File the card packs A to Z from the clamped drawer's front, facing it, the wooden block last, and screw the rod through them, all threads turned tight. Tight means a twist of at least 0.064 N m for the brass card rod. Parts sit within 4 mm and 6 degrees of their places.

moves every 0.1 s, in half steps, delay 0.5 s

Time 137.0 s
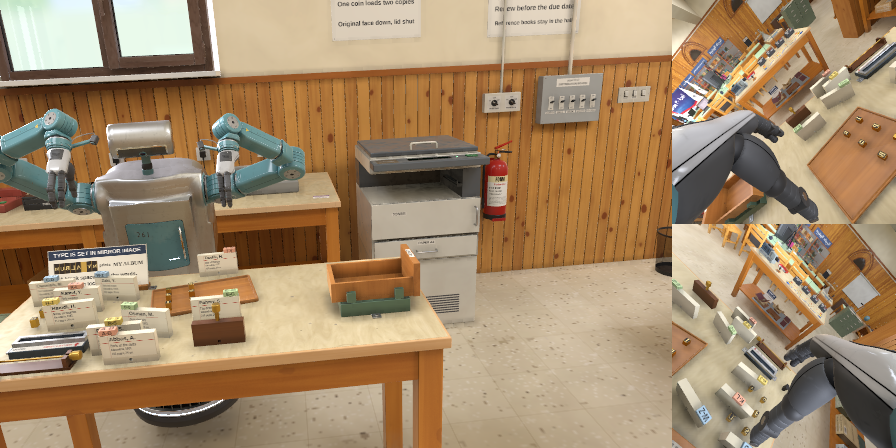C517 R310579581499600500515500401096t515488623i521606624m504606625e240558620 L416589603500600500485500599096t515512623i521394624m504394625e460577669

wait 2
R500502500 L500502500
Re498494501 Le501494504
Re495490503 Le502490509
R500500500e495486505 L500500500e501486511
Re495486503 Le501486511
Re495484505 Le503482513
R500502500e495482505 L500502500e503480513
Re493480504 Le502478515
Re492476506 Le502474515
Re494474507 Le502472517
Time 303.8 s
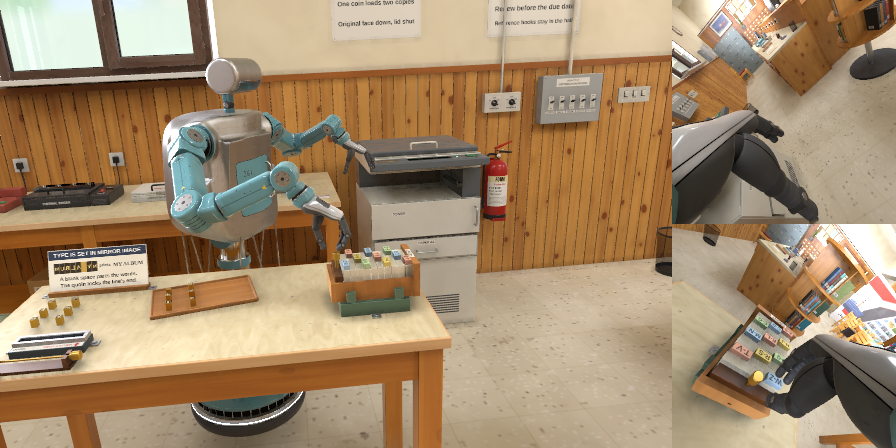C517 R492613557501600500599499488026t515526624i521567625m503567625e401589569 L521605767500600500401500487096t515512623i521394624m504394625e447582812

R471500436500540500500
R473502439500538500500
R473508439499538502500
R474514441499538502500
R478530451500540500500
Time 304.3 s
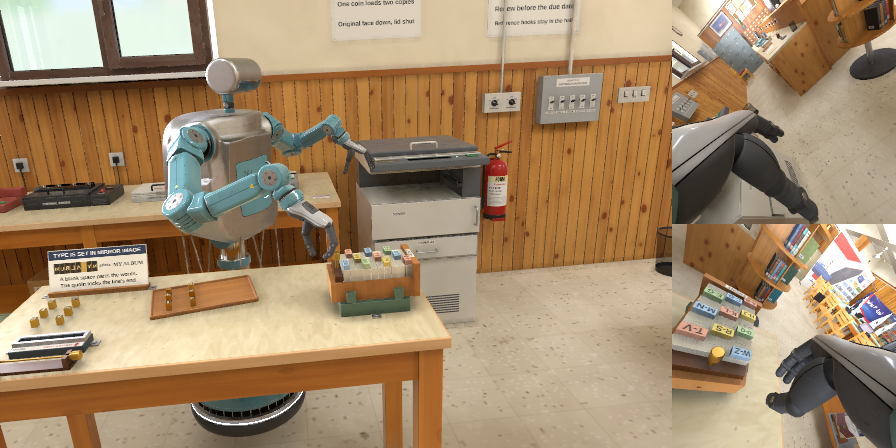C517 R484613541501600500589499455026t515526624i521567625m504567625e396588567 L521605767500600500401500487096t515512623i521394624m504394625e447582812

R484548460500536500500
R490574475500524500500
R495594488
R497600497
R498588499
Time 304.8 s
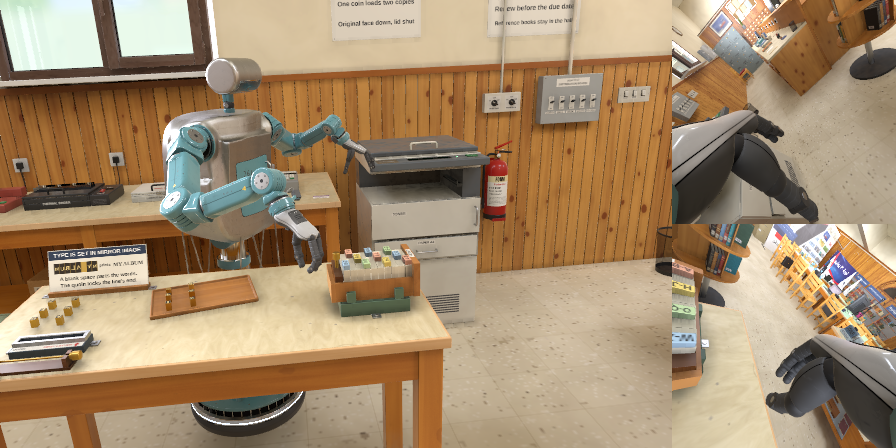C517 R477616524500600500565500424026t515526624i521567625m504567625e395587566 L521605767500600500401500487096t515512623i521394624m504394625e447582812

R500554500
R500520500500502500500
hold
hold
hold
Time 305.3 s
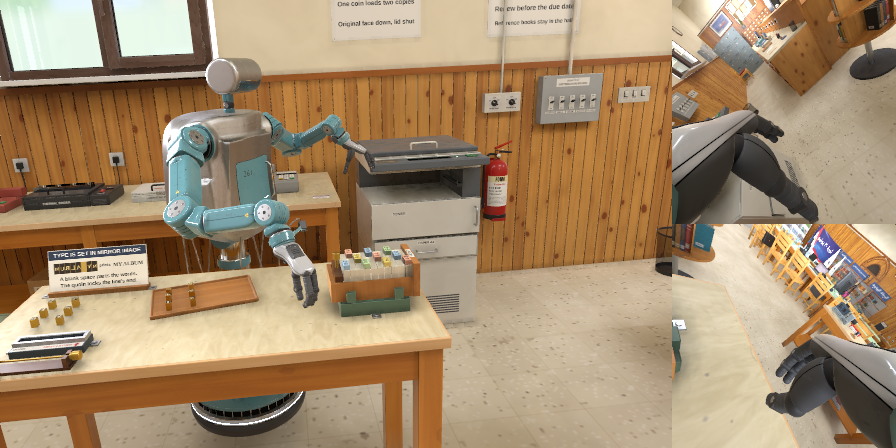C517 R475638520500600501557501418026t515526624i521567625m504567625e395595571 L521605767500600500401500487096t515512623i521394624m504394625e447582812

hold
B500500499
B496497492
B490491480
B482484465
R496500499500500500500 B475479452
B470475441
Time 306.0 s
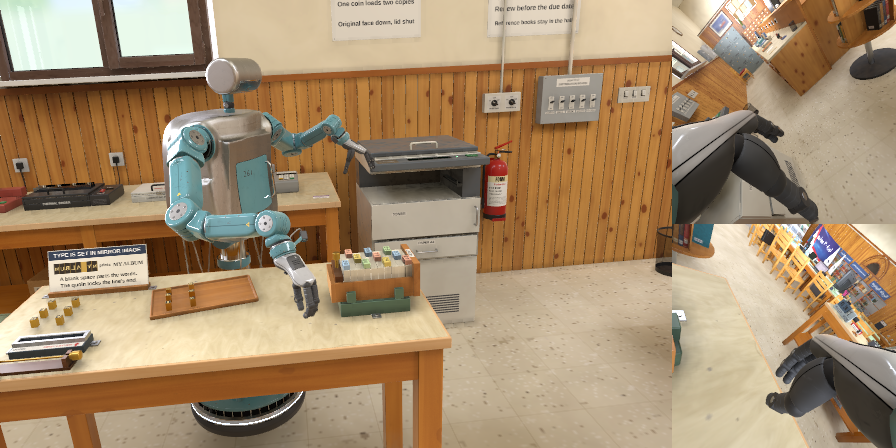C517 R475641520500600501556501417026t515526624i521567625m504567625e395595571 L521605767500600500401500487096t515512623i521394624m504394625e447582812

B466472434
R498500499 B464471429
B463470428
B464471431
B467473436
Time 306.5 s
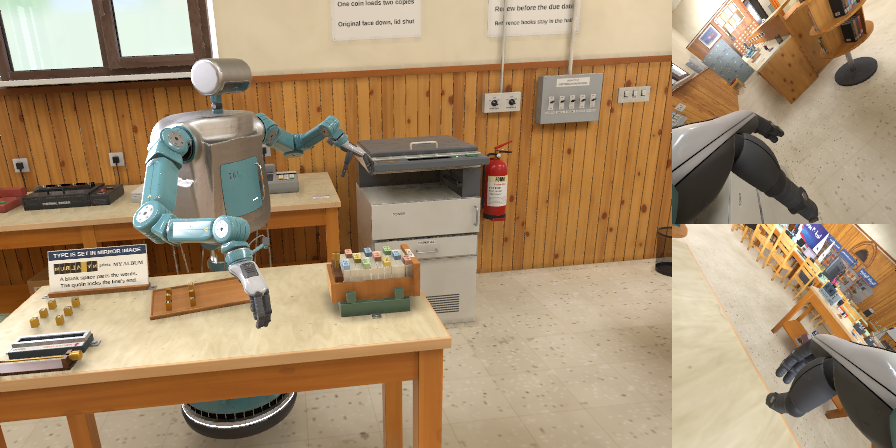C517 R442641509499600500545501411026t515526624i521567625m504567625e374595569 L518605748500600500400500499096t515512623i521394624m504394625e449582804

B472477444
B477481455
B484487468
B491493482
hold
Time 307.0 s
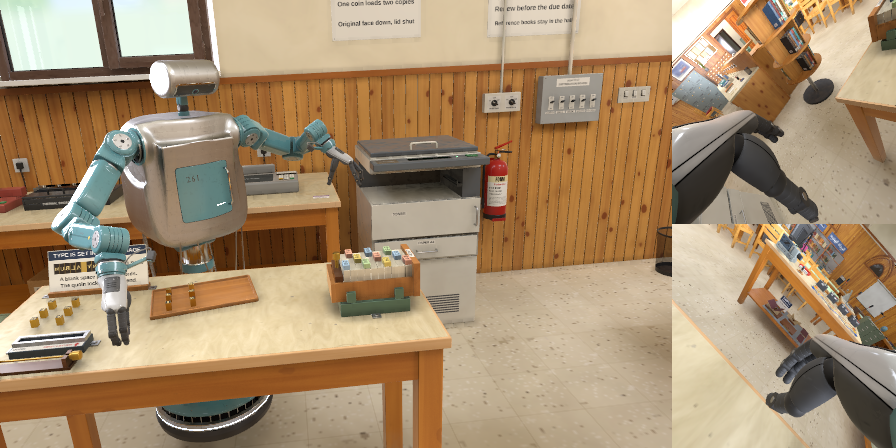C517 R367641498500600501520501402026t515526624i521567625m504567625e317595574 L503605708500600500403500525096t515512623i521394624m504394625e452581781

hold
hold
hold
hold
R501522498t500505500i500496500m500496500
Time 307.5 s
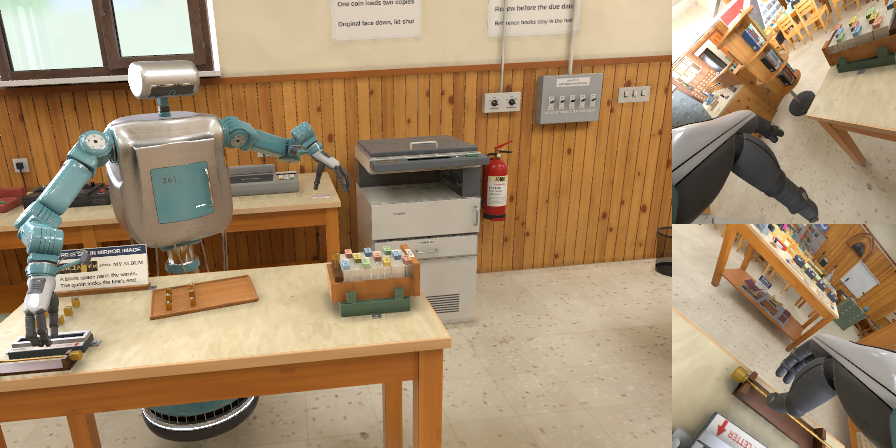C517 R329641500500600501507501400026t515526624i521567625m504567625e285595584 L492605691501600500407501538096t515512623i521394624m504394625e450582767

R503542497
R503548497500498500500t500505500i500496500m500495500
R501538496t500502500i500499500m499500500
R501532498t500505499i500497500m500499500
R500526500t500501500i500499500
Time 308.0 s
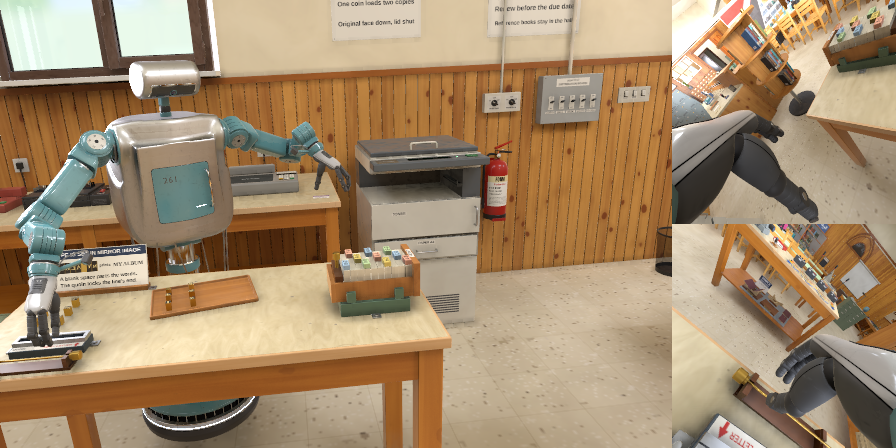C517 R330642500500600500507500400025t515527624i521567625m504567625e287596584 L492605692500600500407500538096t515512623i521394624m504394625e450582767

Rt500504499i500497500m500498500
R500504500t499499500i500499500
hold
Rt500503500i500496500m500495500
Rt500503500i500495500
